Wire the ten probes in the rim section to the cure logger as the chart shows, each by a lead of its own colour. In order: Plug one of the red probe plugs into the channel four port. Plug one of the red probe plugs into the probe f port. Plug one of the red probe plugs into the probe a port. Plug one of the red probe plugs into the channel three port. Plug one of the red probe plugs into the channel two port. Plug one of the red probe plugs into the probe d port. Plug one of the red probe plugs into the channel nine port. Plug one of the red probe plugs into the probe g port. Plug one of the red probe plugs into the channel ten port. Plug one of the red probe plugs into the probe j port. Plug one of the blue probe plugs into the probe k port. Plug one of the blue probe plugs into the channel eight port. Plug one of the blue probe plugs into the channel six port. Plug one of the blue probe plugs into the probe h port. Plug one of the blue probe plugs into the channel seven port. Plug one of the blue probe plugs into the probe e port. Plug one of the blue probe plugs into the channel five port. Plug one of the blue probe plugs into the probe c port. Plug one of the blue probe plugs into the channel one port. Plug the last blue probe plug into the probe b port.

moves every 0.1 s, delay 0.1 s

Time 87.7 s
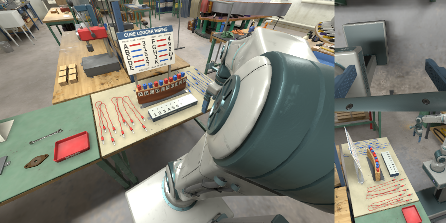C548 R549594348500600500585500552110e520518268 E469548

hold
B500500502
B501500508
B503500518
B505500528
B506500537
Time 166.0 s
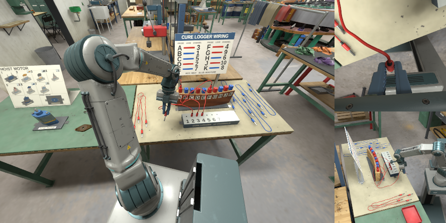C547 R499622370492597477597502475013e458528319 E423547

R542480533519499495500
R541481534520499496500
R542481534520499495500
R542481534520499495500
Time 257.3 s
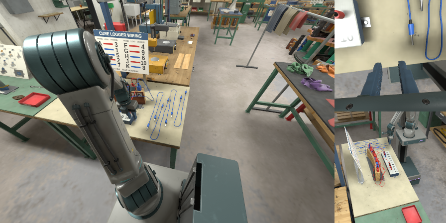C547 R449636368507600494597492478029e458522306 E423547

R527504493481500506500
R526510498481500506500
R522516504481500506500
R517519508481500506500
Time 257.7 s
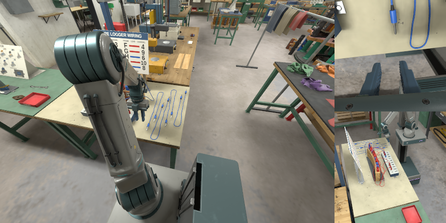C547 R460639366498594467598495479029e459529321 E423547

R511522511481499506500
R507522513482498506500
R504522514483498506500
R503520513485498505500
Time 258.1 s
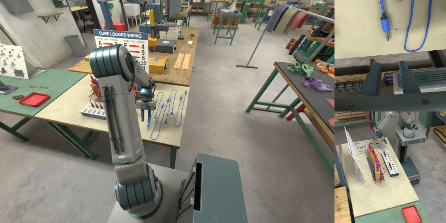C547 R464648371491581443598498482029e459544342 E423547

R502517512488499503500
R501513510492499502500
R501507505
hold
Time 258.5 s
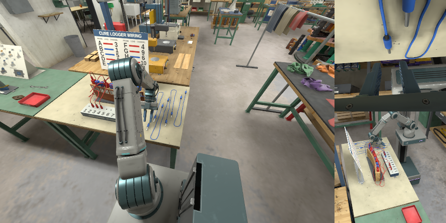C547 R465654376489571430599500484029e460555352 E423547

R500500499500500500500
hold
hold
R499507500
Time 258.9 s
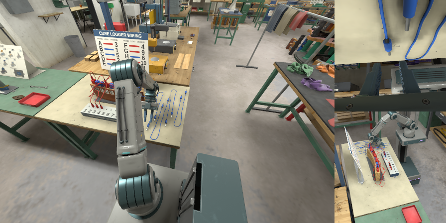C547 R465654376489570430599500484029e460555352 E423547

R498514499
R498518500
R499517500500499500500
R500515500
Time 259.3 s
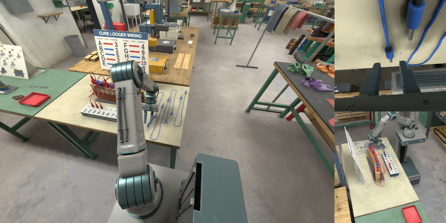C547 R464660376489570430599500484029e460559355 E423547

R500511500
R500506499
hold
hold
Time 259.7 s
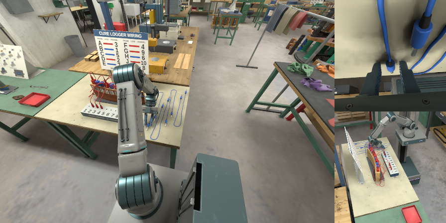C547 R464664376489570430599500485029e459561356 E423547

R500499500500500500472
hold
hold
hold
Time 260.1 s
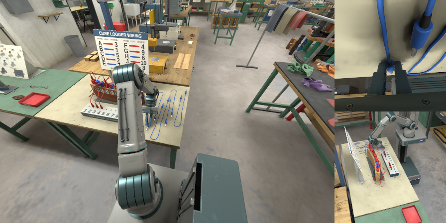C547 R464664376489570430599500485012e460560356 E423547

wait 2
R500489498501500500500
R500477496503500500500
R499466494509499499500
R499460494514499499500
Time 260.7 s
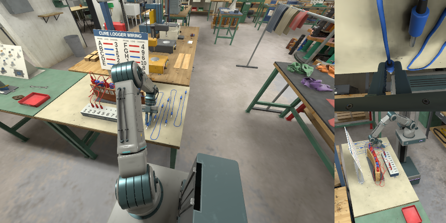C547 R464658375490573432599500485012e459552350 E423547

R498456493517498499500
R497456493518498499500
R491458496519498499500
R483460499519498499500
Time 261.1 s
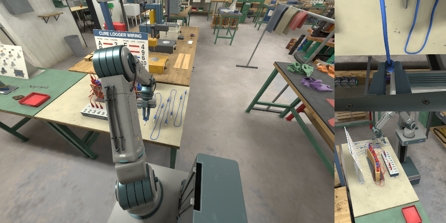C547 R463640372492588453599502488012e460532328 E423547

R472468504519498499500
R464478508519498499500
R459489512519498499500
R457495514519498499500
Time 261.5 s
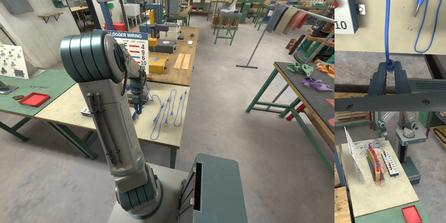C547 R451628374495598479600504492012e459524311 E423547

R456499515519498499500
R456499515519498499500
R456500515520498499500
R456500515520498500500
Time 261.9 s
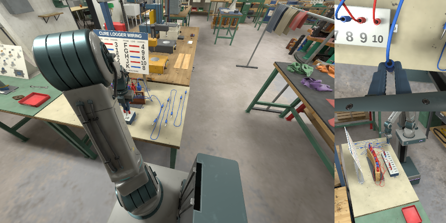C547 R432627380497600506600503496012e455522305 E423547

R456500515520498500500
R457500515519498499500
R457501515519498499500
R457503516519498499500
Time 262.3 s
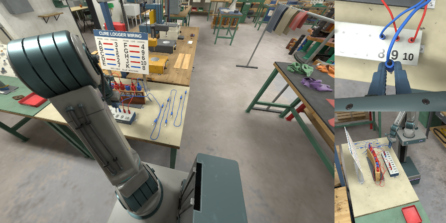C547 R414627387497594534600503500012e447523302 E423547

R459508519520498499500
R464514523520498499500
R475522526518498499500
R486526526516499499500
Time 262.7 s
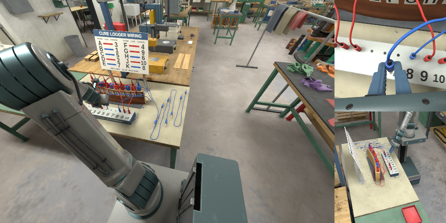C547 R397632395497581558600501503012e426531299 E423547

R496523522512499499500
R501518516508499499500
R504510509
R502504504
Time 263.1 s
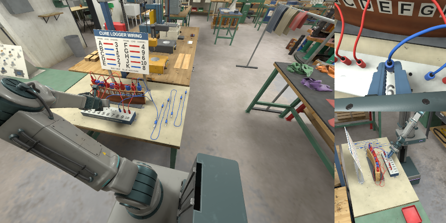C547 R395641403497572570600500505012e410542296 E423547

hold
hold
hold
R502505500501500500500
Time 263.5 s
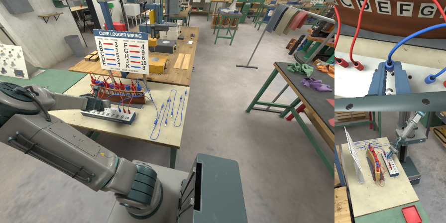C547 R395641404497571570600500505012e410543297 E423547

R503509500501500499500
R501509500501500499500
R501508500
R501509500
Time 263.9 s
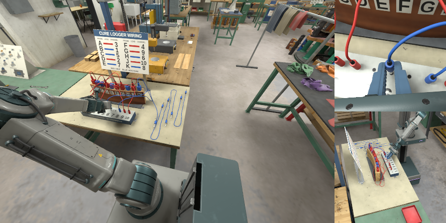C547 R396645404498570571600499504012e406546296 E423547

R500512500
R500516500
R501518500
R501521500
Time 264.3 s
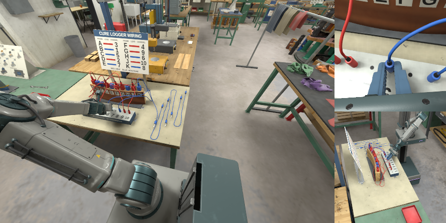C547 R396649404497570572600499505012e401551296 E423547

R501522500
R501520500
R501510500
R501506500
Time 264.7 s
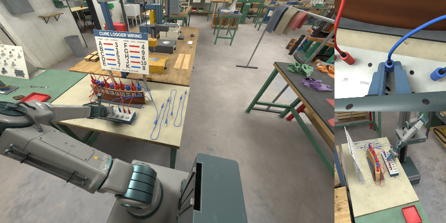C547 R395652405497569573600499505012e397555296 E423547

R501501500
R501500500
hold
hold
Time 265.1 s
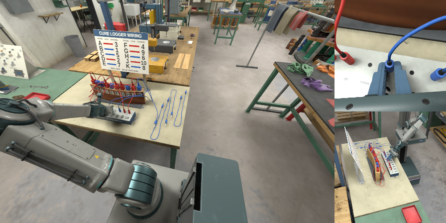C547 R396652404497570571600499505012e399553296 E423547

R501500500499500499510
hold
hold
hold
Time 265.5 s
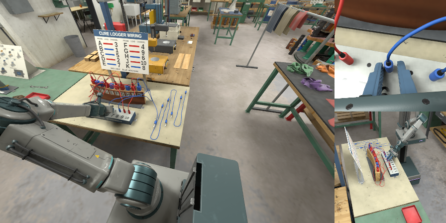C547 R396652404498571571600498505022e400553297 E423547

R500497494
R501490486
R505483477498502499500
R511479471494506497500
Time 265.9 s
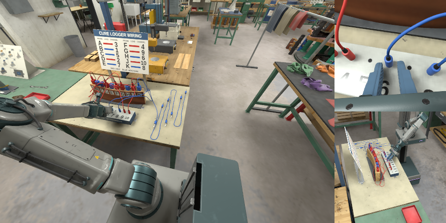C547 R397649399499571570600498504022e403548292 E423547

R518479471490510495500e542461500
R525482475488512494500e548463511
R532484481486512495500e548469517
R536488483485512496500e545476518
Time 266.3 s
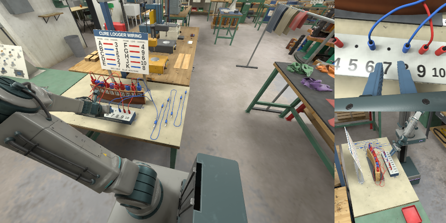C547 R407641388514581557599490489022e421533294 E423547

R540489485484511498503e543480518
R542490486483509501500e543483516
R543491487482507504500
R544491488481506505500
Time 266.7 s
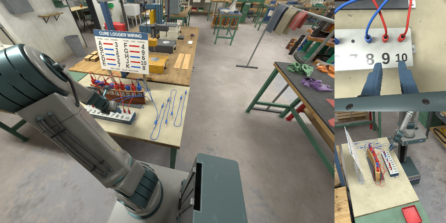C547 R424637382519592534597487479025e439526300 E423547

R543491488481505505503
R542491488482505506500
R542491488482504507500
R542491489481503507500
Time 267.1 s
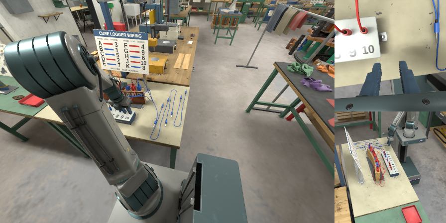C547 R442633376512599507596490476028e452523304 E423547

R541492489481503507500
R540493489482502506500
R541495490482501506503
R542499493482501507500
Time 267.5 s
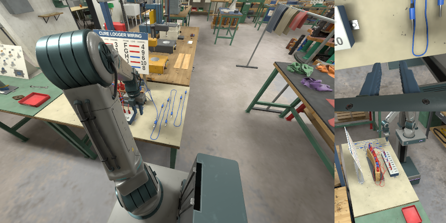C547 R459630372502598480597493476030e457524310 E423547

R539508498482501507500
R533518504482500507500
R524527511481499506500
R516532516481499506500
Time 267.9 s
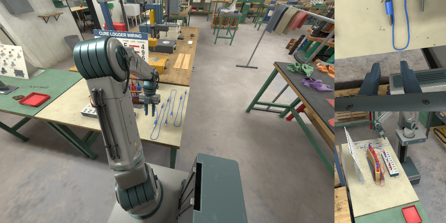C547 R473636373492589455597497477031e460534330 E423547

R509533517482499506500
R505532517484499506500
R503529515487499505500
R503524512491499503500
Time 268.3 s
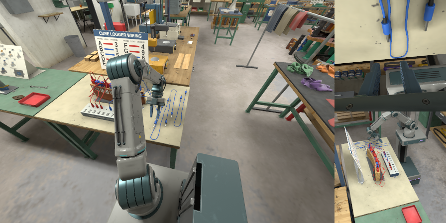C547 R476649380486575435598500479031e462554351 E423547

R502515508495499501500
R501507503498500500500
hold
hold
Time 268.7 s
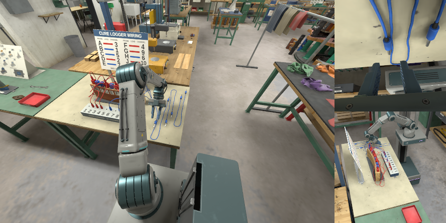C547 R477654382486571431598499479031e463560356 E423547

hold
R499506500500500501495
R498513500
R499517500
R499517500
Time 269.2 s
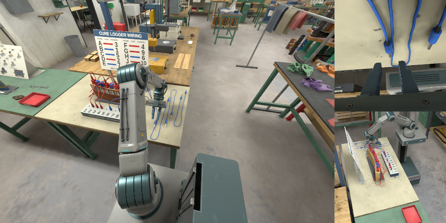C547 R476657382485571431598500479026e463562357 E423547

R500514499
R500510500
R500506500
hold
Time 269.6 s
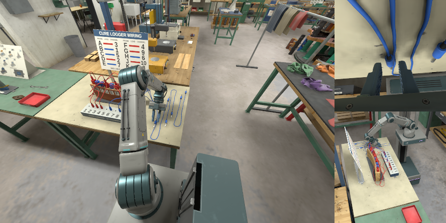C547 R476662382485571431598500479026e463565359 E423547

hold
R500499500500500500474
hold
hold
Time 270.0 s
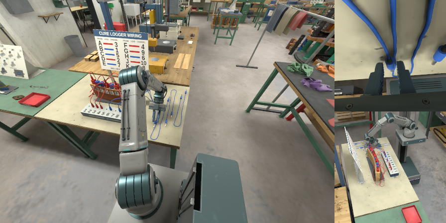C547 R476663382485571431598500479012e463565359 E423547

hold
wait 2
R500489498501499500500
R499477496503499500500
R499465494509499499500
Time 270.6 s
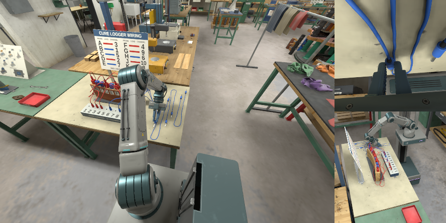C547 R476658382486572432598501480012e463561356 E423547

R498458492514498499500
R498454492518498498500
R497453493519498498500
R493454498519498498500
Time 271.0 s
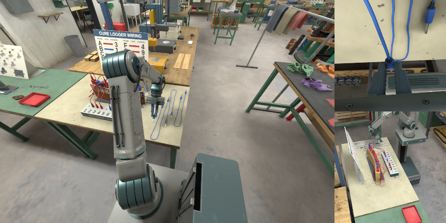C547 R475640379489587452599503483012e461539337 E423547

R487455505518497499500
R480460513518497499500
R476466519519498498500
R472473524519498498500
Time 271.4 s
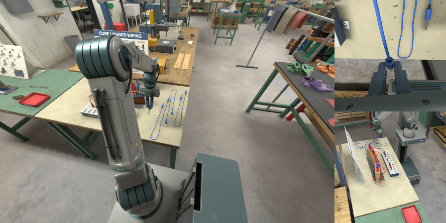C547 R468623383493597477599505488012e461527319 E423547

R469477528519498499500
R467480531519497499500
R468481531520497499500
R468481531520498499500
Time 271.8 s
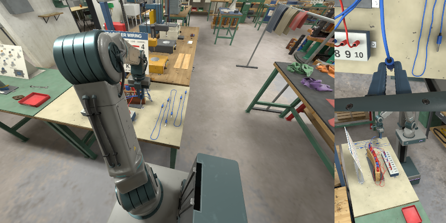C547 R455614395495600504600505493012e459524311 E423547

R468481531520498499500
R468482531519498498500
R468482531519498498500
R468481531520497499500
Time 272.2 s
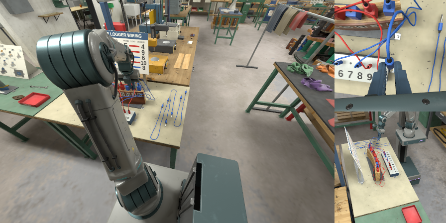C547 R441606409497595531600504497012e456523308 E423547

R468483532520497499500
R470488534520498499500
R473496537520498498500
R481508537519498498500
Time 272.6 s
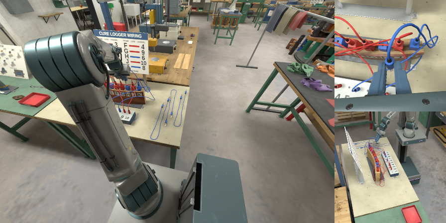C547 R428601423497582557600502502012e449525309 E423547

R490519534517498499500
R498523526512498499500
R502520518507499499500
R503512508
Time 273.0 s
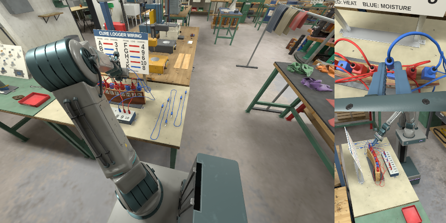C547 R426609435497571571600500505012e442530315 E423547

R502504502
hold
hold
hold
R501508499
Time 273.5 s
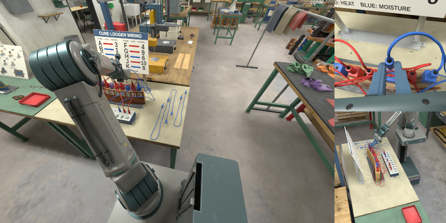C547 R426610435497570571600500505012e442530316 E423547

R502514497
R501512494
R499505491
R498500485
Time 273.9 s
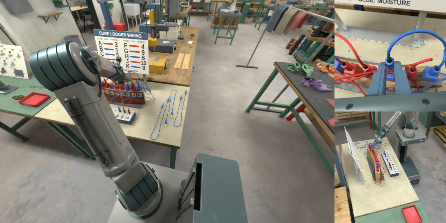C547 R426614433497570571600500505012e441531315 E423547

R498500482
R497500483
R498500488
R499500501
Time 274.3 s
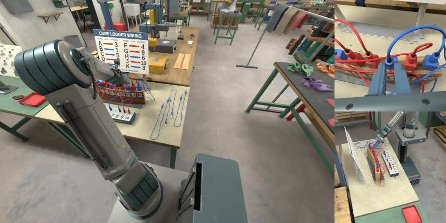C547 R425614427497570571600500505012e440529310 E423547

R500500515
R501501522
R502501522
R502500518
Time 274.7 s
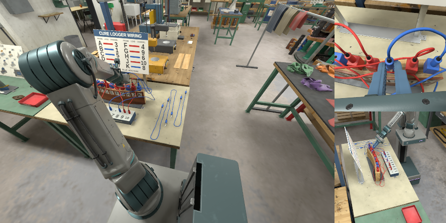C547 R425614433497571571600500505012e440531316 E423547

R501499514
R500499504
R499498494
R498497490
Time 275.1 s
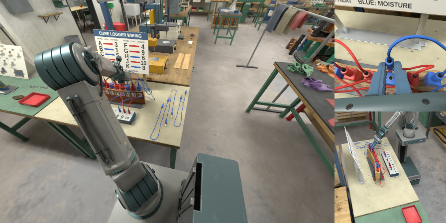C547 R426614436497570571600500505012e441532317 E423547

R499496492
R500497495
hold
R500500500
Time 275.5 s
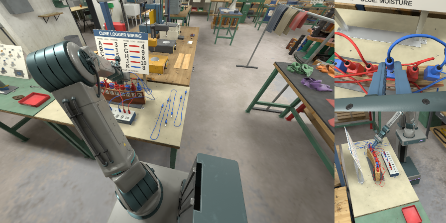C547 R425613434497570571600500505012e441531315 E423547

hold
hold
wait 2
R500499500502500501500
R500499500504500501500
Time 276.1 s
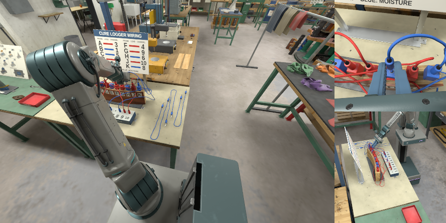C547 R425613434497570571600500505012e440531315 E423547

R500502500
R500507500
R501510500
R501512500
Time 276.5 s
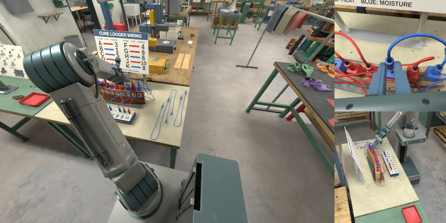C547 R425615434496568573600500505012e439531315 E423547

R500515500
R500518500
R500521499
R500521499
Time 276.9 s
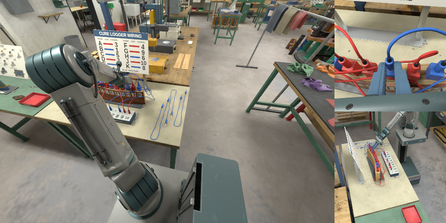C547 R425619434496566575600501505012e437533318 E423547

R500520500
hold
R500504499
R500499499
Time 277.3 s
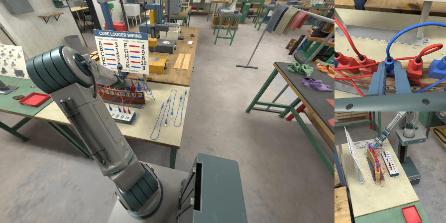C547 R425622434496566575600501505012e436534318 E423547

hold
R501498500
hold
hold
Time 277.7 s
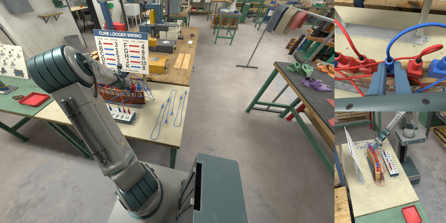C547 R425622434496568573600500505012e437534318 E423547

R501498500501500500510
hold
R500499499
hold
